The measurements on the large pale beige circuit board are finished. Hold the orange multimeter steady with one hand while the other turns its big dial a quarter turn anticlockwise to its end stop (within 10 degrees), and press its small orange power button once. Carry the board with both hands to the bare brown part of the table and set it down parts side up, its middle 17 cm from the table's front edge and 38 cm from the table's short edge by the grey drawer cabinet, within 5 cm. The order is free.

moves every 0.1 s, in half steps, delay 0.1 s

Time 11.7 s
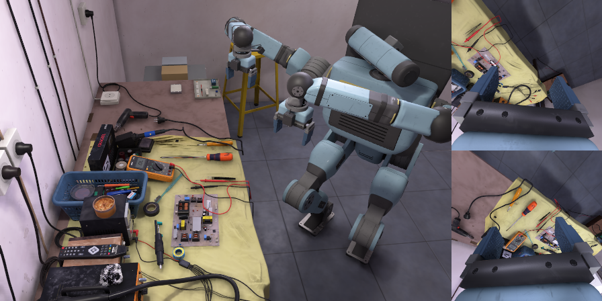C539 R518679581500600500578500437094e515663676 L556678490500600500578500437094e651645463

hold
E492491
E475471
E458452
E455449
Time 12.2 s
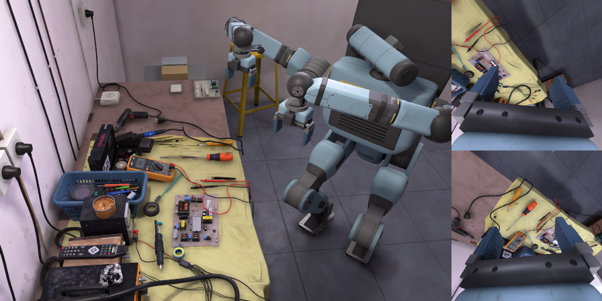C539 R518679581500600500578500437094e515663676 L556678490500600500578500437094e651645463

E468464
hold
hold
hold
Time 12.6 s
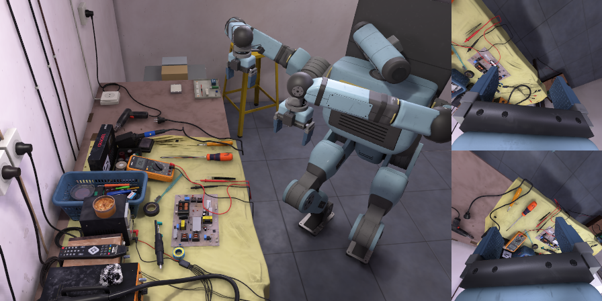C539 R518679581500600500578500437094e515663676 L556678490500600500578500437094e651645463

hold
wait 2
R479512491502486500500e491510489 L496506506496508504460
R453524481504470502500e483516479 L489512511489516509460
R432536472506458502500e482512475 L483516517487520513460
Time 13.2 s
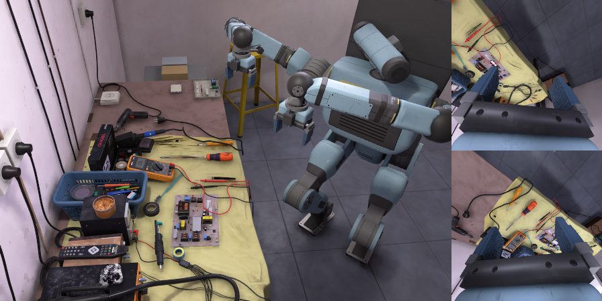C539 R516680580500600501581501441094e514664675 L556678491499600499576500435094e651645463

R418542465506446504500e482502467 L481518519485524515460
R406546460506438506500e484492463 L479520523481530517466
R397550455508434506500e485484457 L476524527479534519500
R393554455508432507500e483486449 L474526528477536521500
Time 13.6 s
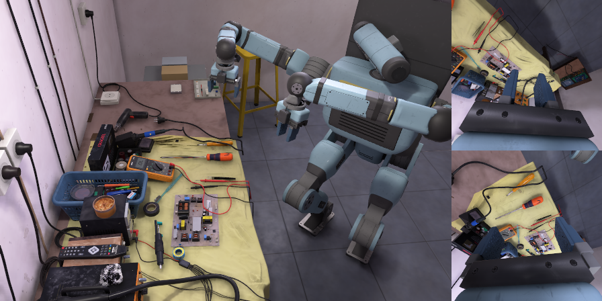C539 R501688574497600504595504470094e510664668 L552682494488599490565500424032e651645464

R395554453508432507500e483488447 L472526530477538523500
R395552453508432506500e484490443 L470526534477540523500
R393552453506430506500e480504441 L470526534475542522500
R393552453506430506500e478516438 L470526534474542524500
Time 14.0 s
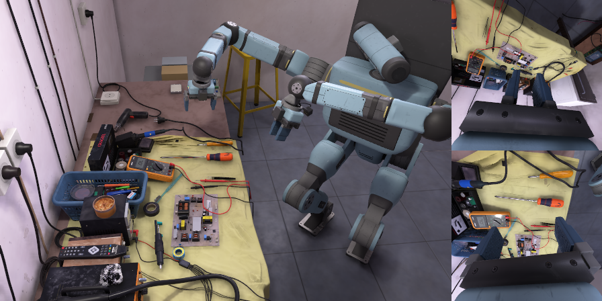C539 R475701563490599507595508529094e506661656 L545688502465591478538492408026e650645464

R393554453508432507500 L472528536476540525500
R393554453508432507500 L472526536477540523500
R393552451506432506500 L472526534475540522500
R393552453506432506500e489516419 L474524534477538523500
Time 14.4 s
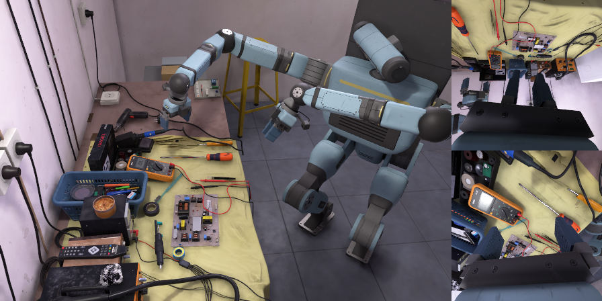C539 R451713553483598506567507574094e501665640 L539694510442578477510478403026e648646465

R395552453505432508500e491520415 L476522533479536521500
R401554452505436508500e492532407 L478520531481532519500
R411558452506446506500 L480518527483528517500
R431560457504462504500 L485516521485522513500
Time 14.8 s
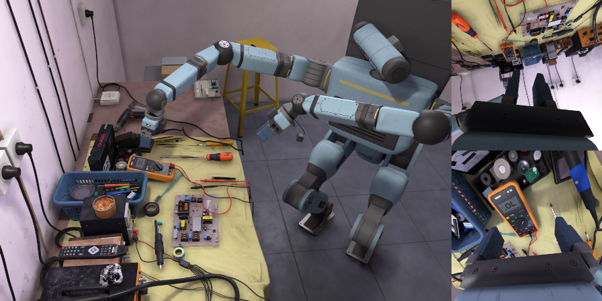C539 R428725543478598501522504597094e499670621 L533699518424563483488461409026e646649465

R452558465502478504500 L487510517489518511500
R472546474 L491508515491514509500
R485532483 L493506510494510506500
R493514490 L498502506498506504500
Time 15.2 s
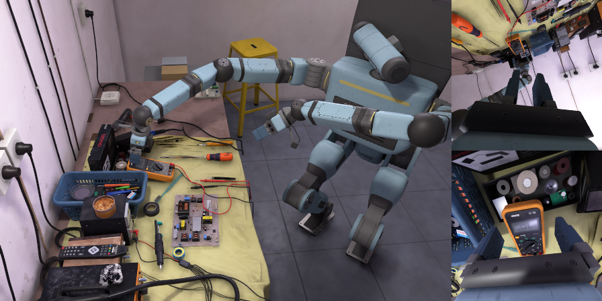C539 R416738535477597499503502600094e499681604 L530702522417554489479451415026e644652466

L500500502
L500500500500500500500
R500500500500498500500
hold
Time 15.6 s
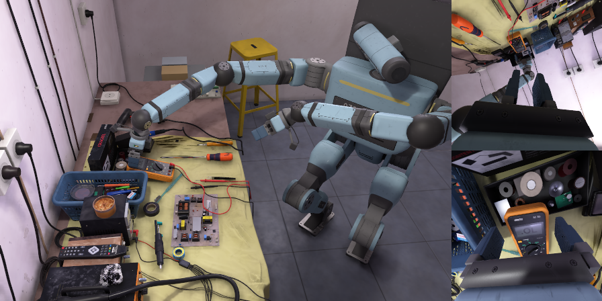C539 R415740534476597498503503600094e499683602 L530702523416553491478450416026e644653465

hold
R496516500 L498502498
R492534499 L494504498
R490542499498500500500 L492508497
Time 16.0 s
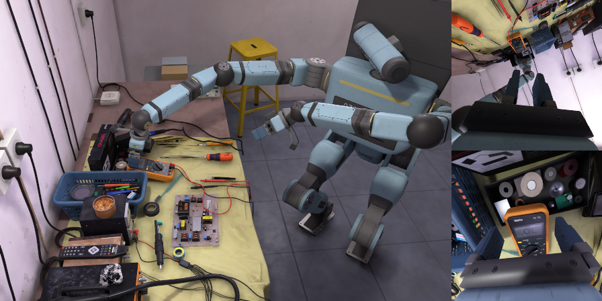C539 R415742534476597498502503600094e500684601 L530702522416553491478450416026e644653465

R490540499 L494506498
R492530499 L496502500
R496522500e505508488 L496502500
R498512500
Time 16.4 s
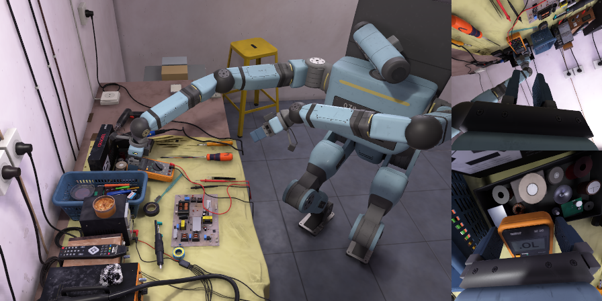C539 R413749534476597497502503600094e500689598 L528704522416553491478450416026e643654466

hold
L500500500
hold
R500500500500500500460
R500500500500500500460
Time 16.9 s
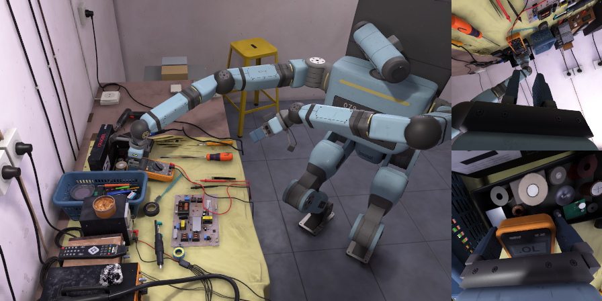C539 R413752534476597497502503600094e500689597 L528704522416553491478450416026e643654466

R500500500500500500460
R500500500500500500460
R502496500500500502490
R510482501500500506490
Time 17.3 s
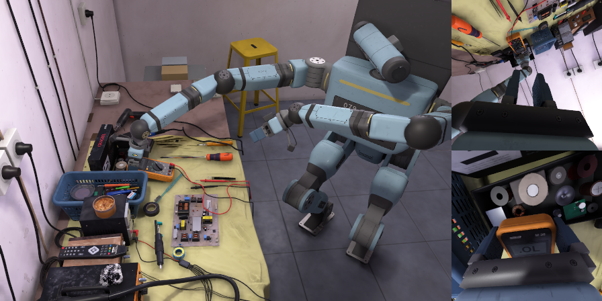C539 R413751534476597497502503600088e500689597 L528704522416553491478450416026e643654466

R524464500499500508490
R545446493499496512500
R565436484499494514500
R582440475499490516500e500438558
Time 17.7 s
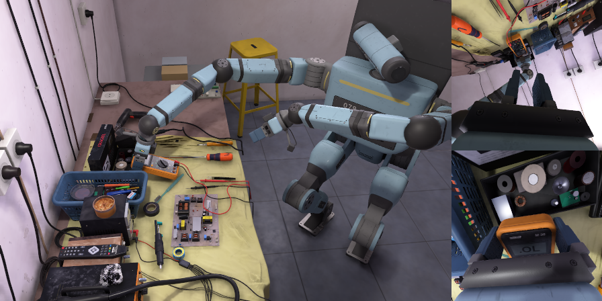C539 R420743533467594497500503600088e499682607 L528704522416553491478450416026e643654466

R592446468499488516500e503446544
R598448464499486516500e506454536
R596450464497486516500e502476530 L500500500
R597450462497486516500e502484524 L494506498
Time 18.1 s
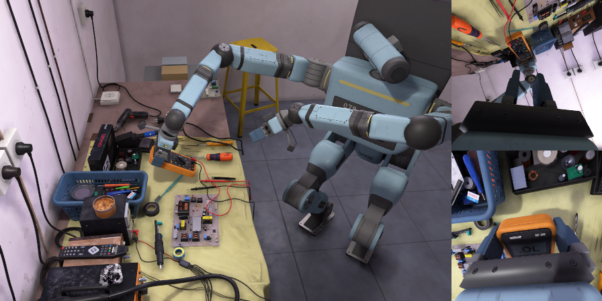C539 R440732526455589492489504599088e499670619 L528704522416553491478450416026e643654466

R596450464499486516500 L484512495
R599450462499486516500 L478516493
R598450464499488516500 L479518491
R598450464497488516500e511464487 L477520488
